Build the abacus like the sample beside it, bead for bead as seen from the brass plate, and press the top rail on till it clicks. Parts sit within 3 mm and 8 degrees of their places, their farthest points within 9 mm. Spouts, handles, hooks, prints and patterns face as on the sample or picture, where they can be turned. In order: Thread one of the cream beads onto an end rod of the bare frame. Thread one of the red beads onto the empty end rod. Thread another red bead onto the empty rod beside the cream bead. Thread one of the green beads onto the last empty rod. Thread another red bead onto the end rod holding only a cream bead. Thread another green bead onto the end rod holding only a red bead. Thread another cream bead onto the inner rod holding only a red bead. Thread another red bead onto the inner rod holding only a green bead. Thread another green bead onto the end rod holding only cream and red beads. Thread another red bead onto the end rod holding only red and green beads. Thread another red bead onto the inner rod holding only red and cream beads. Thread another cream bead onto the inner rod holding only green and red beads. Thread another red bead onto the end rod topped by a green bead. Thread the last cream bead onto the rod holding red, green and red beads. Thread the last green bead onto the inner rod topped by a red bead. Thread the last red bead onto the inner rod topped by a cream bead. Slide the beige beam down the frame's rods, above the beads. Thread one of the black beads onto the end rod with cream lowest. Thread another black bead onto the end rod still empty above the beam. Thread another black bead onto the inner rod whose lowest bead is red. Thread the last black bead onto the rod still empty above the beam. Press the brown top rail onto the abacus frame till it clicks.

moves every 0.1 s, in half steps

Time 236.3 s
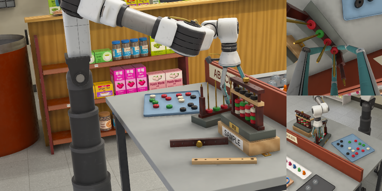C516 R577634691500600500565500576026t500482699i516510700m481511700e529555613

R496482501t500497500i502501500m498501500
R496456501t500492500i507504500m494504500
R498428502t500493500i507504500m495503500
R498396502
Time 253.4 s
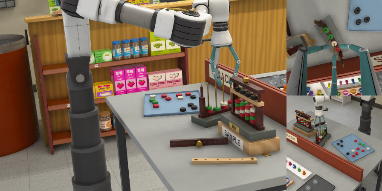C516 R569610686501600500550500587042t500473699i524514700m476514699e529546603

R464406527
R437438545
R410474566
R394498577
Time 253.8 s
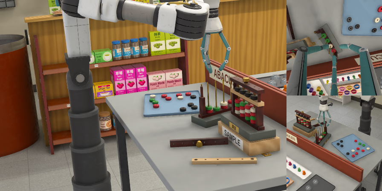C516 R559601694501600500550500587042t500473699i524514700m476514699e531541606

R384522581
R384536581
R388548580
R390558578
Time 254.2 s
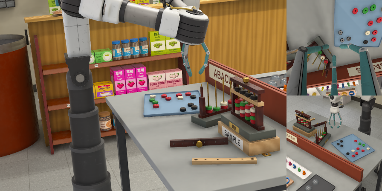C516 R540607707501600499550500587042t500473699i524514700m476514699e533547616

R393566575
R395572573
R401576572e487556565
R402582570e483556566
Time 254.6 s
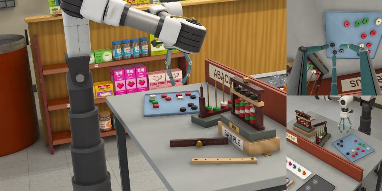C516 R523619719500600499550500587042t500473699i524514700m476514699e532556628

R406588567e478558563
R409592562
R420590556
R433582548
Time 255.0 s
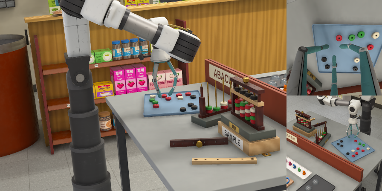C516 R510633729500600499550501587042t500473699i524514700m476514699e528566640

R449564535
R465546522
R480526512
hold
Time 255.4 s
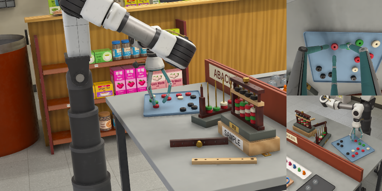C516 R504642733500600499550500587042t500473699i524514700m476514699e524572645

R496502503
hold
hold
R496486501
R492480501
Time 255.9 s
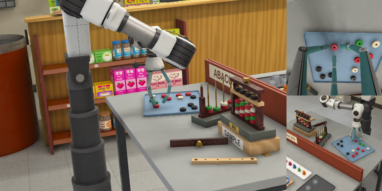C516 R503642734500600500550500587042t500473699i524514700m476514699e524572645

R490488502
R490506502
R492512503
hold
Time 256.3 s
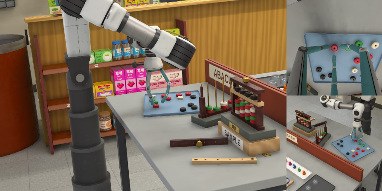C516 R502642734500600500550500587042t500473699i524514700m476514699e524572645

hold
hold
R498516500t500502500i497498500m502499500
R498530500t500504500i495497500m504497500
R498530500t500504500m504497500
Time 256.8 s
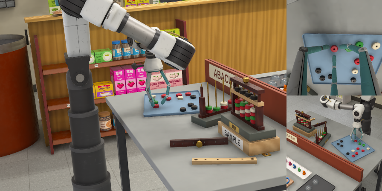C516 R502644734500600500550500587037t500475699i521513700m478513699e523573645

Rt500504500i495497500m504498500
Rt500504500i495497500m504498500
R496500501t500504500i495497500m504498500
R496496501t500504500i495497500m504498500
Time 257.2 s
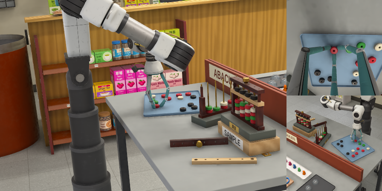C516 R502647734500600500550500587026t500480699i515509700m483510700e522574645

R498490500t500500501i495497500m501500500
R502470498t500504499i494496498m506496498
R511446492t500509496i489493495m512493495
R525422479t500511496m513492495e528458475
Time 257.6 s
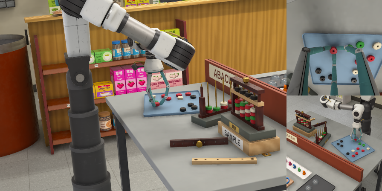C516 R503643733500600500550500587022t500481699i513508700m484509699e523573644

R541408465t500509497
R555402452
R565404440m511491496
R574410434
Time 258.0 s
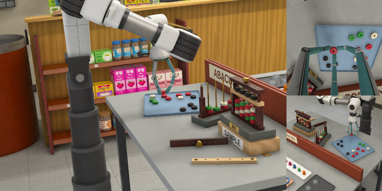C516 R511628726500600500550500587022t500481699i513508699m484510699e529564636

R579418429
R583426429
R585432427
R586438424
